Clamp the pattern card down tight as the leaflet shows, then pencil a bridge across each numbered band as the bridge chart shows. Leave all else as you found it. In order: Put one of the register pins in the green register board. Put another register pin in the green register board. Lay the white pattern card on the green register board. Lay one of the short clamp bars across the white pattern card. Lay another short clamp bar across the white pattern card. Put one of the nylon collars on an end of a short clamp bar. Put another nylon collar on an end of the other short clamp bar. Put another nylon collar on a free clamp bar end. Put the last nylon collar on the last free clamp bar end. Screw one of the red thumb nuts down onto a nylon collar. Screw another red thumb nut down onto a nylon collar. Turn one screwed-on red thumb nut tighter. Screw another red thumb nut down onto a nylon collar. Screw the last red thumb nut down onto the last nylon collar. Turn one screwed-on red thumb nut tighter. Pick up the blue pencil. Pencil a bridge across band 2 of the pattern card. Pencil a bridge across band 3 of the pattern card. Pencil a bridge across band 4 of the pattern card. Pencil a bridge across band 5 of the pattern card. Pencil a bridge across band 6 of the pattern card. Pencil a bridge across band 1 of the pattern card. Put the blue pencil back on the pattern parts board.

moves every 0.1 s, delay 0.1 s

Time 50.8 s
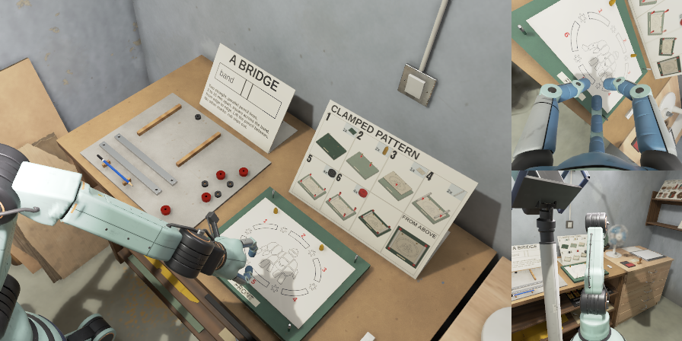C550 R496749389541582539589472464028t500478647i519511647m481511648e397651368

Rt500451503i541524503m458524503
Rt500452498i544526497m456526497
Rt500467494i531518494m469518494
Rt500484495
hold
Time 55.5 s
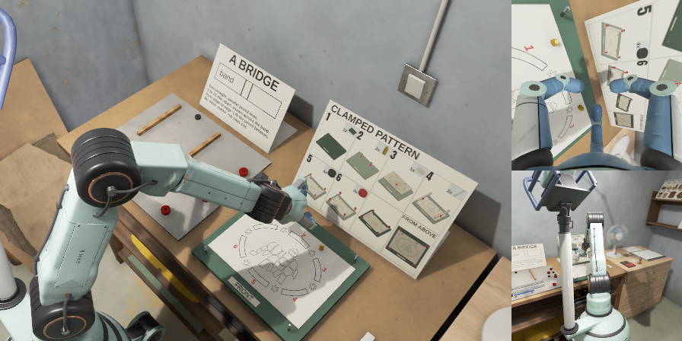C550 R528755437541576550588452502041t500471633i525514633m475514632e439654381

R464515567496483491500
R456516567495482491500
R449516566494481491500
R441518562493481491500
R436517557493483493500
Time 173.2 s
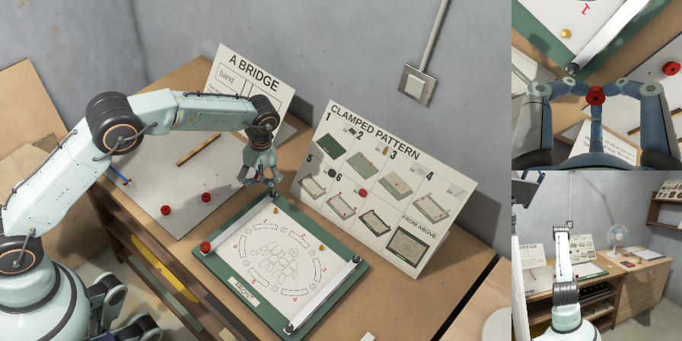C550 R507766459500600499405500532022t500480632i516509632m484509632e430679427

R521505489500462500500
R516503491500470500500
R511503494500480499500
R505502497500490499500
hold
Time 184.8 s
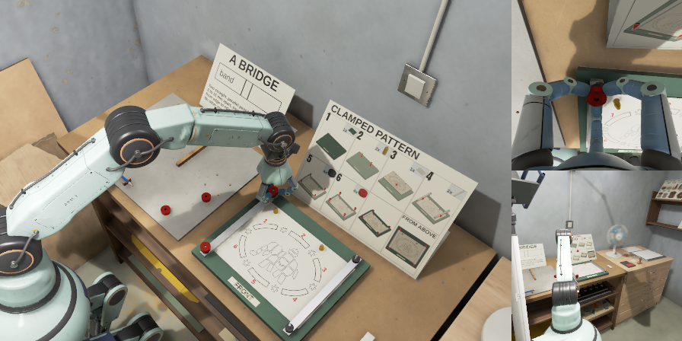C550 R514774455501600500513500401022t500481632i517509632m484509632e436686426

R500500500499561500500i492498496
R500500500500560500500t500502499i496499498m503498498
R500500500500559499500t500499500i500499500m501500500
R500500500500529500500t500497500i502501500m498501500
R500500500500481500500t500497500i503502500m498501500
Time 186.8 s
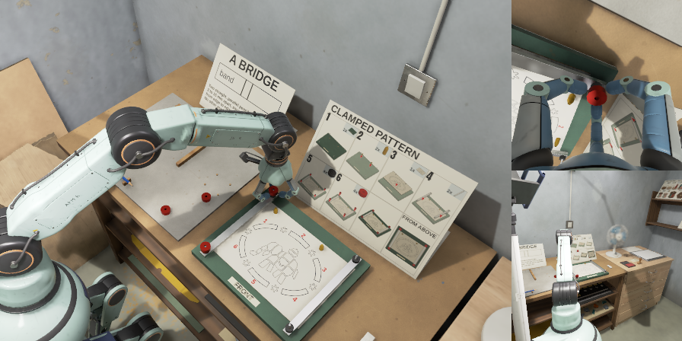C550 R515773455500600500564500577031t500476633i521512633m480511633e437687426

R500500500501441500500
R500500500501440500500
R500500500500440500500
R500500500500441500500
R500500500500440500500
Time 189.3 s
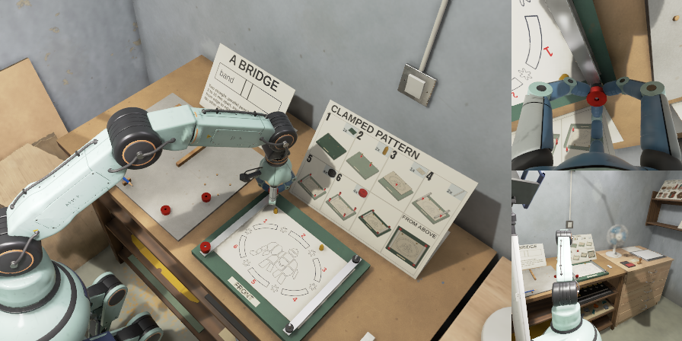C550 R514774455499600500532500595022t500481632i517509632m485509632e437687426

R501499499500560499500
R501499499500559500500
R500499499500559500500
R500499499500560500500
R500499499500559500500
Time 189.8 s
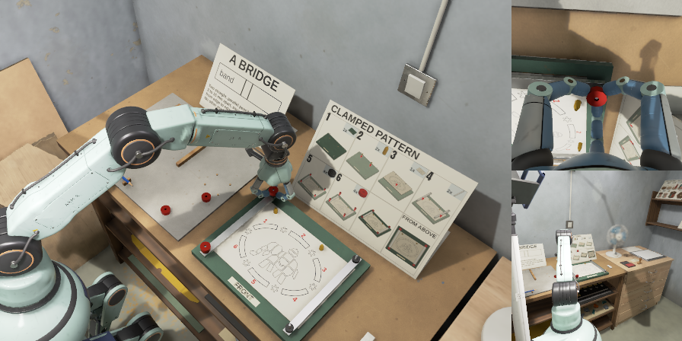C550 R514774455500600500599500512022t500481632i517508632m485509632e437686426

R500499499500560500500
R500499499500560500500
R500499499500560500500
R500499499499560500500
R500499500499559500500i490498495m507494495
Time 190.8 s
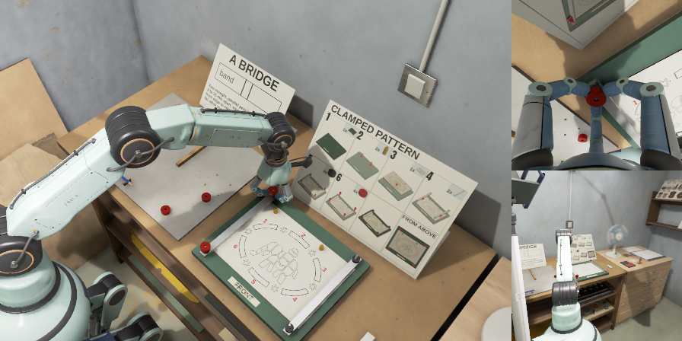C550 R515774455501600500447500415022t500480632i516509632m483509632e436686426

R500499500499528500500t500497500i502501500m498501500
R500500500500481500500t500496500i503502500m497501500
R500500500500451500500i502502499m498500499
R500500500500441500500t500499500
R500500500500440500500
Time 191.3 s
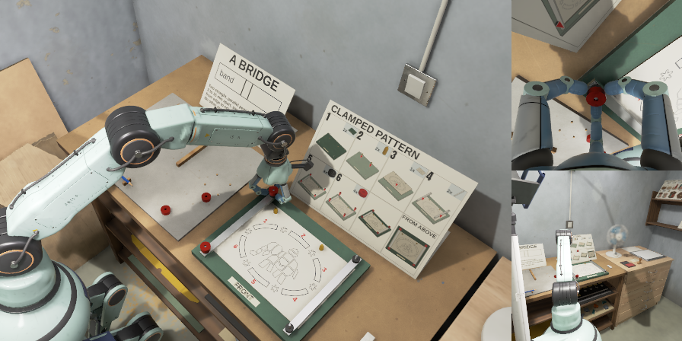C550 R515774455501600499476499403029t500476632i519511632m480510633e436686426

R500500500500440501500m499501500
R500500500500440501500i501501500
R500501500501440500500
R500500499501441500500m500501500
R500500499500440500500i500500501
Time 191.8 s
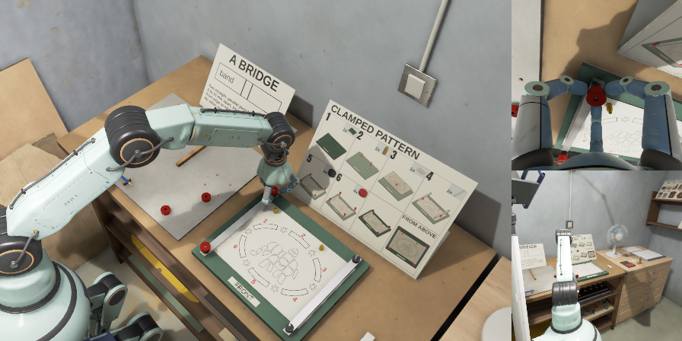C550 R515774455501600500577499437031t500477632i520512632m480511633e436686426

R500500500500441501500
R500500501500441501500
R501500500500441500500
R500500500500440500500
R500500500500440501500
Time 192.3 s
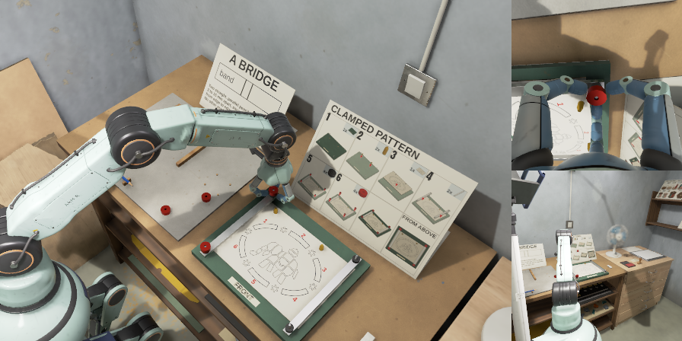C550 R515774455500600500591499542030t500477632i520512633m480512633e437686426

R500500501500441501500
R500500501501440500500
R500500500501441500500
R500500500500440500500
R500500500500440500500
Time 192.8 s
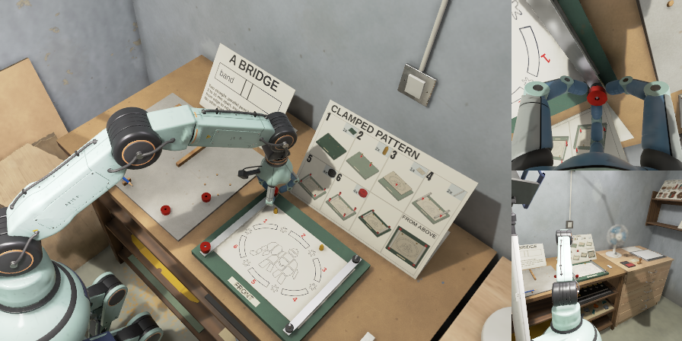C550 R515774455500600500502500600030t500477632i520511633m480512633e437687426

R500500501500440500500
R500500500500441500500
R500500500500440500500
R500500500500441500500t500501501i499499500m501499500
R499500500500440500500t500505501i495497500m504498500
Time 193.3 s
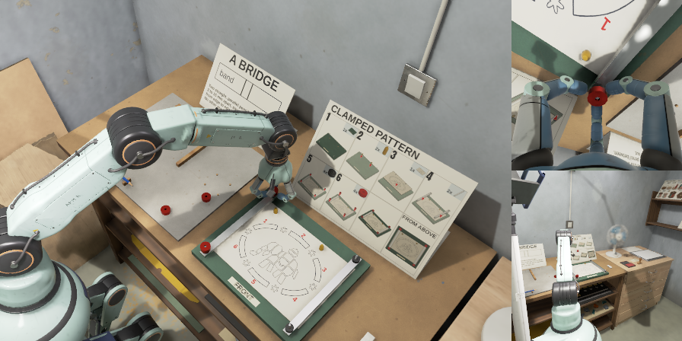C550 R515774455500600499411500546030t500477632i520511633m480512633e437687426

R499500500500440500500
R500500500500456500500t500505500i498499500m504498500
R500500500500480500500t500499499i500500499m502499500
Rt500502498i495497497m504498498
Rt500504497i492495495m506496496
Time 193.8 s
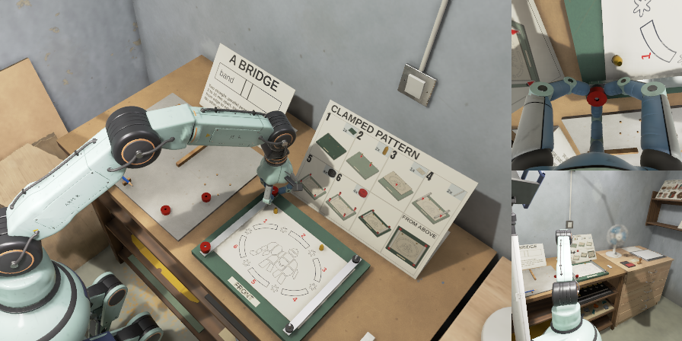C550 R514774455501600499401500484023t500480633i517510633m483510633e436687427

Rt500505497
R500500500500516500500m506497496
R501499501500540500500i494497496
R501499501500555500500
R501499500500559500500i492497496m506496496
R500499500500560500500t500505497i491496494m507495495
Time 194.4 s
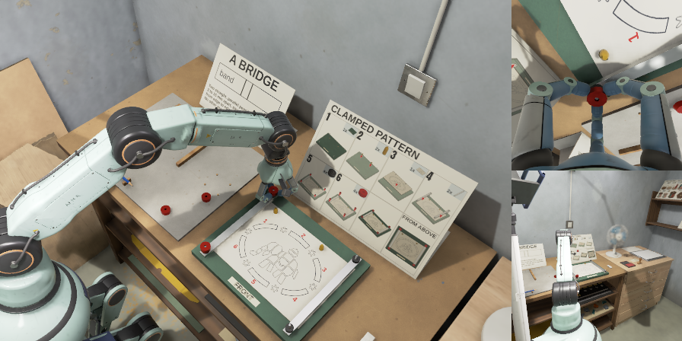C550 R514774455500600499410500543022t500481632i517509633m484510632e437687426

R501499500500560500500t500506497i490496494m508494495
R501499500499560500500
R501499500499560500500
R501499500500560500500t500505497
R501499500500559499500m507494495
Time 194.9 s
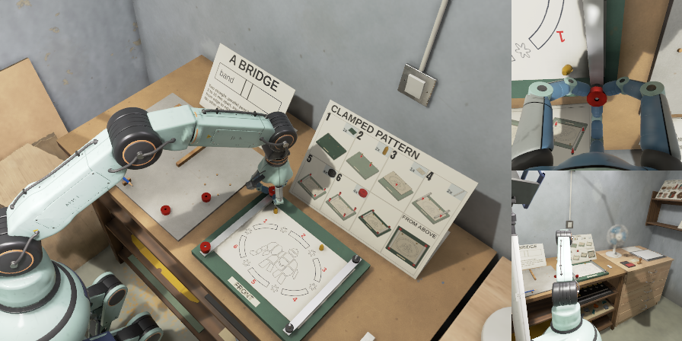C550 R514774455499600500501500600021t500481632i517509632m484510632e437687426

R501499500499559500500
R501499499500559500500
R501499499500559500500
R501499499500560499500
R501499499500560499500
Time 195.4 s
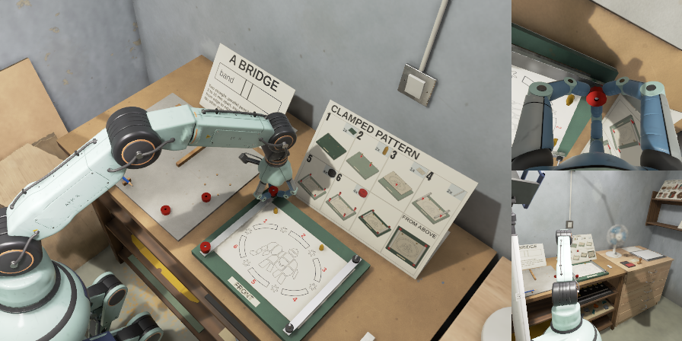C550 R514774455500600500590500544022t500481632i517508632m484509632e437687426

R500499499500560500500
R500499499500560500500
R500499499500560500500
R500499499500560500500
R500499499500560500500
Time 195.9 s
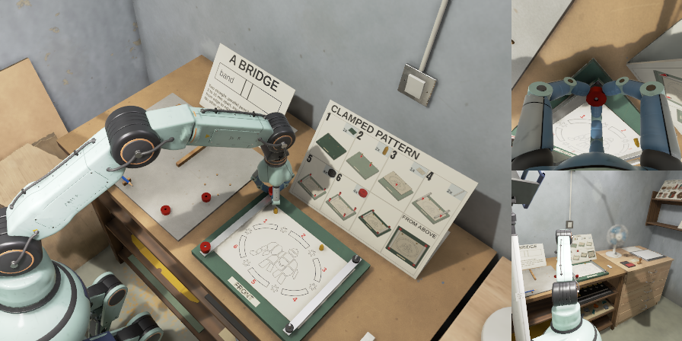C550 R515774455501600500579500438022t500480632i517508632m484509632e436686426

R500499499499560500500i490498495
R500499500499559500500
R500499500500559499500
R499500500500559499500
R499499500500560500500t500503499i496498498m504498498
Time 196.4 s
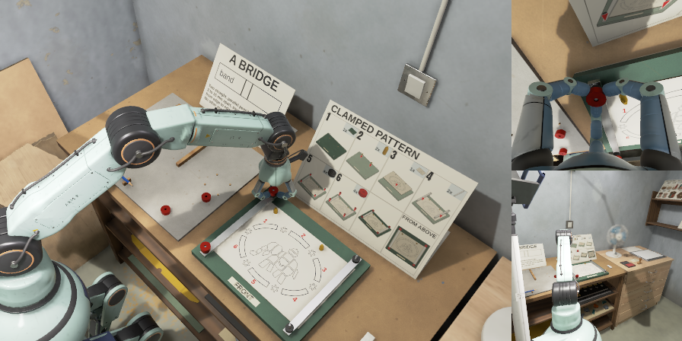C550 R515774455501600500478500402022t500480632i516509632m483509632e436686426

R500499500500559500500t500499500i500499500m501500500
R500500500500529500500t500497500i502501500m498501500
R500500500500480500500t500496500i503502500m497501500
R500500500500450500500i502502499
R500500500500441500500t500499500
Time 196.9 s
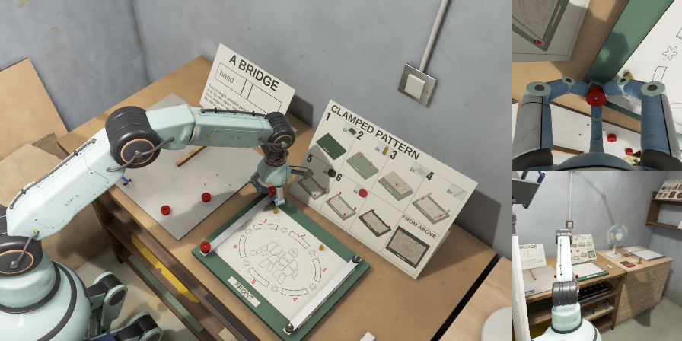C550 R515774455501600499446500416028t500477633i519510633m481510633e436686426

R500500500500440500500
R500500500500440500500i501501500m500501500
R500500500500440500500
R500500499500440500500
R500500499500440501500
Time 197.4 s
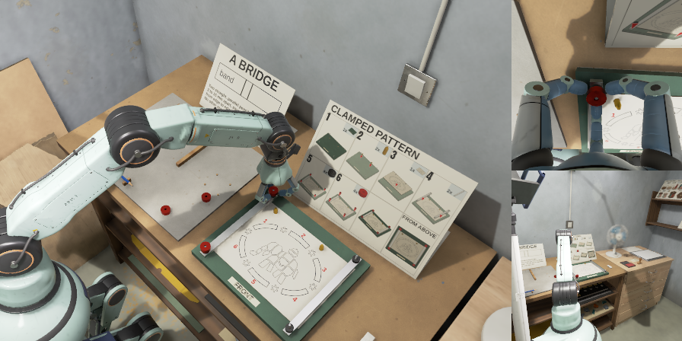C550 R514774455502600500552499414030t500477632i520511632m480511633e436686426

R500500500500440501500
R501500500500441500500
R501500500501441500500
R500500500501440501500
R500500501500441501500
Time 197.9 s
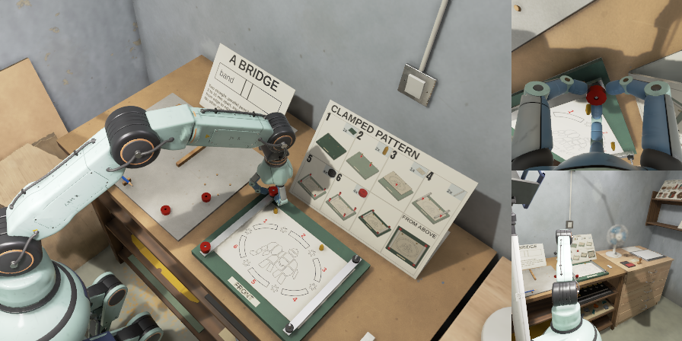C550 R515774455501600501600499510030t500477632i520511632m480511633e437686426

R500500501500441500500
R500500501500441500500
R500500500500440500500
R500500500500441500500
R500500500500440500500
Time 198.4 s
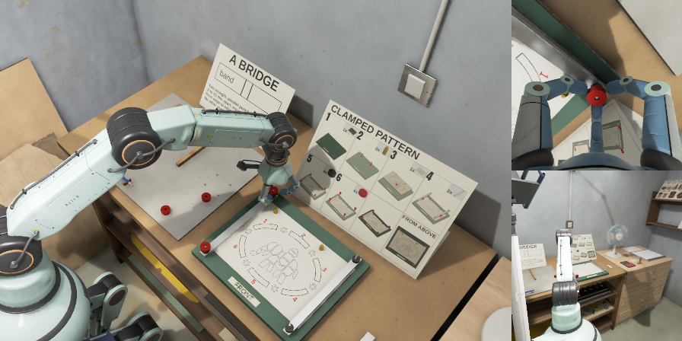C550 R515774455500600500535500594030t500477632i520511632m480511633e437687426

R500500500500440501500
R500500500500440501500
R500500500501440500500
R499500500501440500500
R499500500500440500500t500502500i499500500m501499500
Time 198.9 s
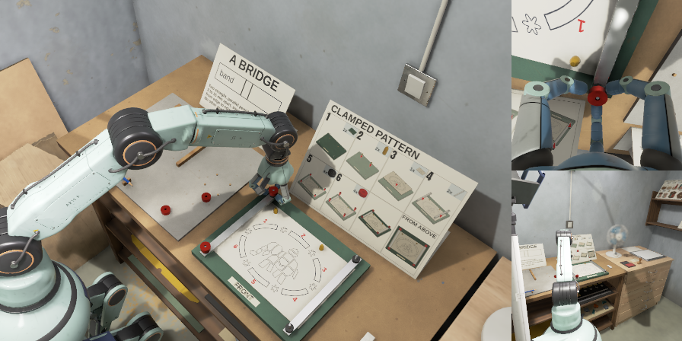C550 R515774455499600500431500572030t500477632i520511632m480511633e437687426

R500500500500440500500t500505500i496498500m505497500
R500500500500441500500t500505500
R500500500500456500500t500504500i496498500m505497500
R500500500500479500500t500499499i499499499m502499498
Rt500502498i496497497m506498496
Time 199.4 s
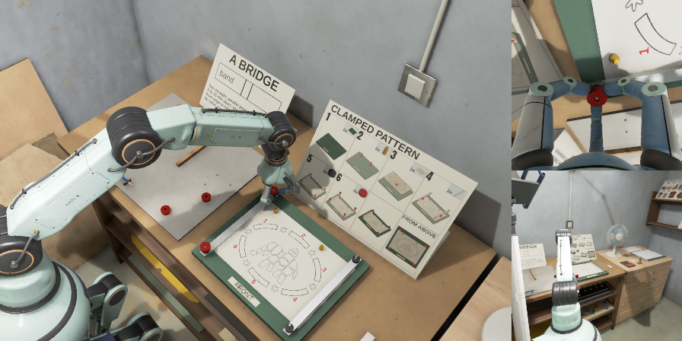C550 R515774455500600499401500486023t500481633i517510633m483509634e437687427

Rt500505497i493496495m509496494
Rt500506497i492495495m510495494
R500499500500515500500t500510494i486492490m515492489
R500499500500537500500t500514490i481489485m521489483
R500499500500550500500
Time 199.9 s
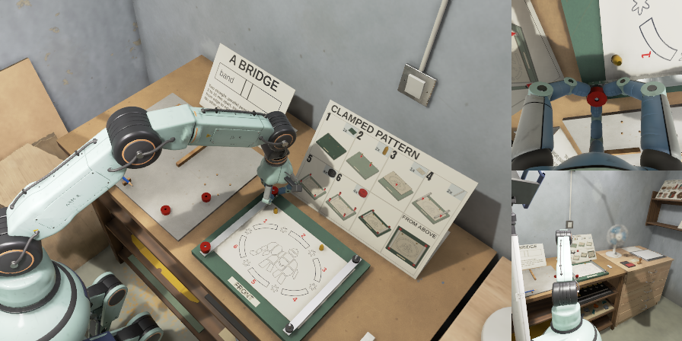C550 R514774455500600499400500501021t500482632i517508632m484509632e437687427

R500499500500553500500t500514491i480491485m520488483
R501499500500555500500
R501498500499555500500
R500498500499555500500
R500499500500554499500
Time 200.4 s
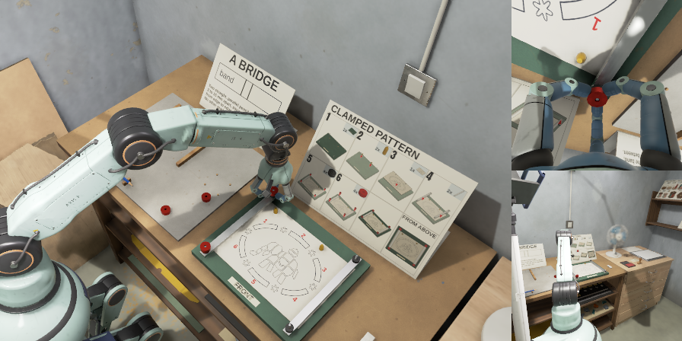C550 R514774455499600499448500585020t500482631i517508631m485510632e437688426

R501499500500554499500
R501498500500555500500
R501498500500556500500
R501499500500554500500i479492485m519487484
R501499500500554500500
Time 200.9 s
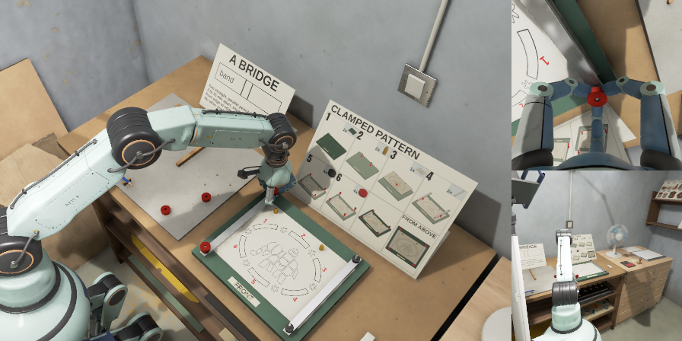C550 R514774455500600500546500589020t500482631i517508631m485509632e437687426

R501498500500555500500
R501499500500555500500
R501499499500555500500
R501499499500554500500
R501499499500555500500
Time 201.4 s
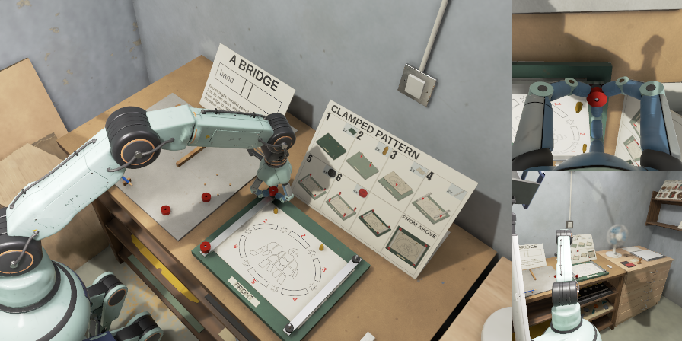C550 R514774455501600501600499507020t500482631i517508631m485509632e436686426

R501499499500552500500
R501499499500547500500i479493485m519487484
R500499499500543500500
R500499499500542500500
R500499499499542500500
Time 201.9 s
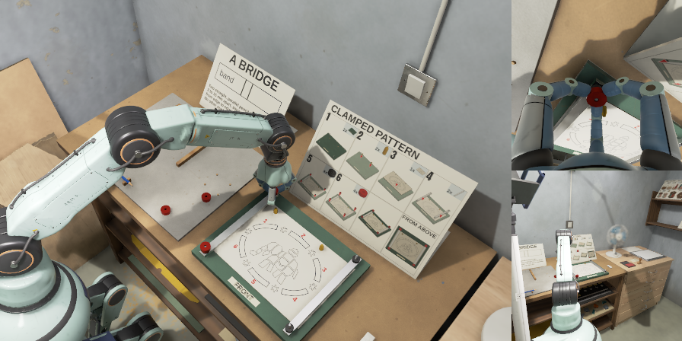C550 R514774455501600501568500426020t500482631i516508631m484509632e436686426

R500499499499542500500
R500499499500542500500
R500499499500542500500
R500499499500542500500
R500499499500541500500
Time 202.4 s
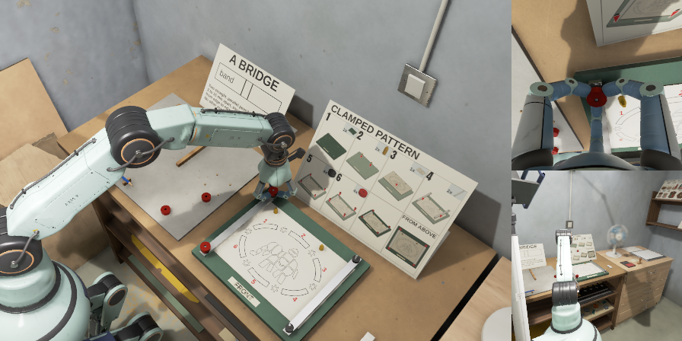C550 R515774455501600500495500400020t500482631i516508631m484509632e436687426

R500499499500542500500
R500499500499543500500
R500499500499543500500i479495485m519486483
R500499500500542499500
R500499500500531499500i478496485m518484483
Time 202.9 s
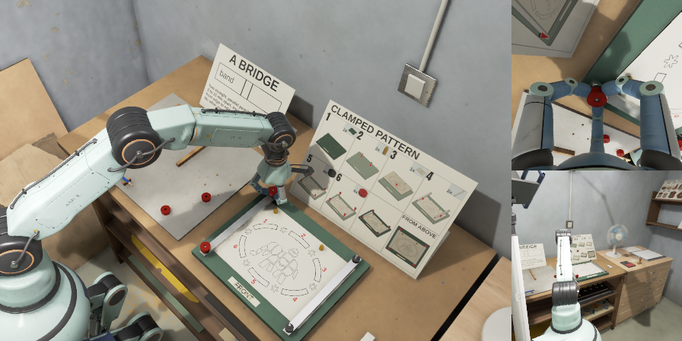C550 R515775455500600499426500432020t500483631i517507631m485511632e437687426

R500499500500515500500
Rm516482483
hold
R500500500500500500500
Ri477497485m516481483
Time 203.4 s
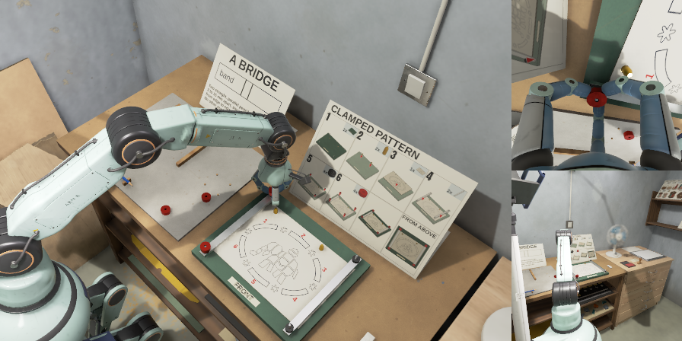C550 R514774455501600499414500448020t500482631i517507631m486512632e437687426

hold
hold
Ri482492487m515480483
Rt500513491i484491488m516482483
Rt500506496i492495495m509492493
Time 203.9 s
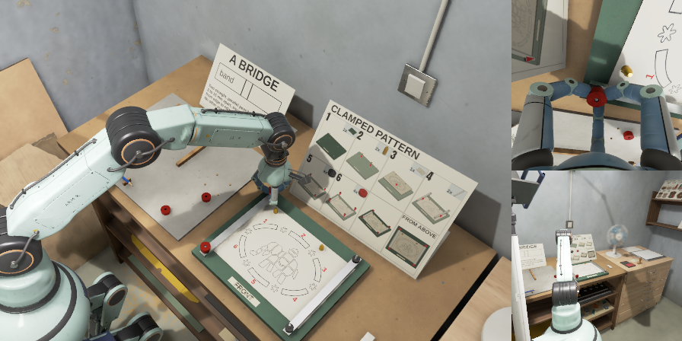C550 R514775455501600499415500448019t500482631i512513630m486511632e437687426

Rt500499500i499500500m501500500
Rt500498500i502501500m498501500
Rt500496500i503502500m496501500
Rt500496500i503502499m497501499
Rt500498500
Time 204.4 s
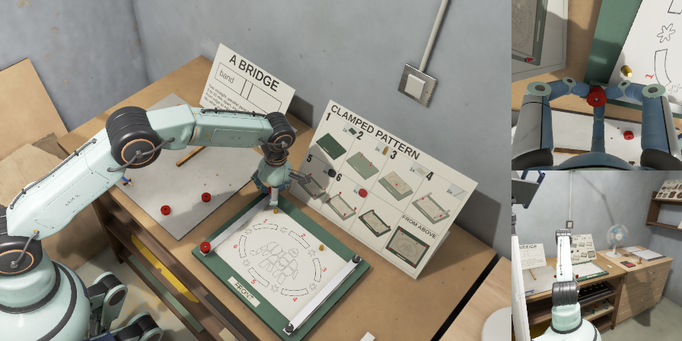C550 R515774455501600499414500448026t500478631i515514631m483513632e437687426

Ri501501500
Ri502500501m498500500
Rt500499501i503499502m497499501
Ri503498502
Ri503498501
hold
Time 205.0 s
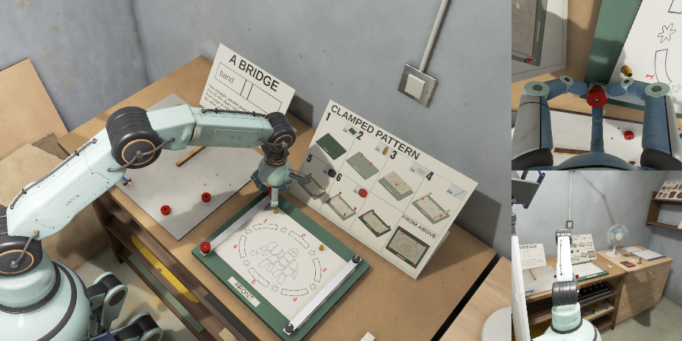C550 R515774455501600499414500449032t500476632i520513632m480513633e437687426

Rt500499500m499500500
R500498500500495500500t500498500i502500500m498500500
R500494500500487500500
R500489500500477500500
R500485500500468500500
R498484498500462500500
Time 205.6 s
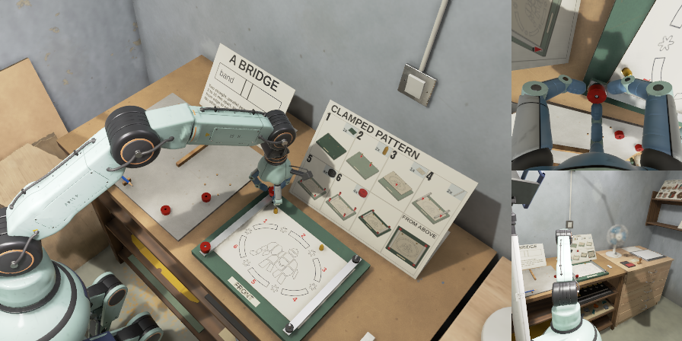C550 R514771455501600499430500429035t500474632i522513633m478513633e436685426

R496485496500458500500
R493488492500455500500
R489494488500456501500
R486497486500456501500
R485498486501455500500
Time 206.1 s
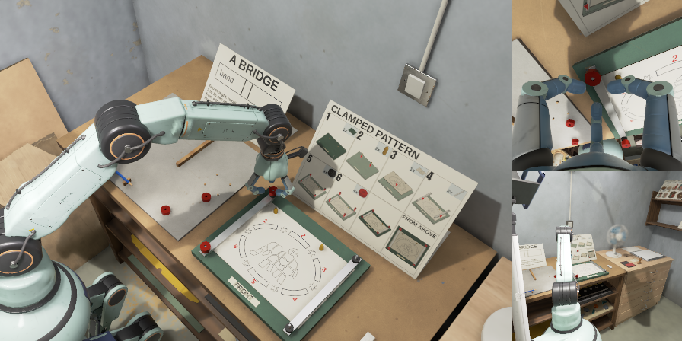C550 R511765451501600499502499400035t500474632i522513633m478513633e431678423

R485497485501455500500
R485497485500455500500
R485498485500455500500
R485498485500455501500
R486498485499456501500
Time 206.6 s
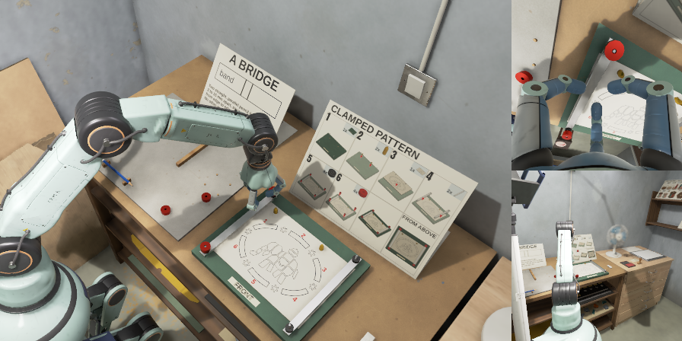C550 R502764443502600501577499436035t500474632i522513633m478513633e424669419

R486498485499456500500
R486497486500455500500
R485498486500455500500
R485499485500455501500
R485499485500454501500
